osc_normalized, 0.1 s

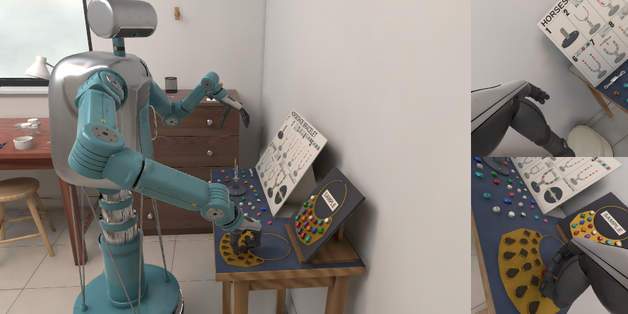R 460 -446 4, 1 0 -100, 87 50 1, 0, tips 18 38 104, 20 52 105, 7 44 65. L 478 280 158, 0 0 -100, -100 0 0, 96, tips 15 12 123, 21 -106 124, 4 -106 125. Base. Camera 360 -1212 581, 8 93 -36, 100 -8 2

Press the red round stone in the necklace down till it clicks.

[0.000, 0.000, 0.000, 0.000, 0.000, 0.000, 1.00, 0.000, 0.000, 0.000, 0.000, 0.000, 0.000, 0.000, 0.000, 0.000, 0.000, 0.000, 0.000, 0.000, 0.000, 0.000, -1.00, 0.000, 0.000, 0.000, 0.000, 0.000, 0.000, 0.000, 0.000, 0.000, 0.000, 0.000, 0.000]
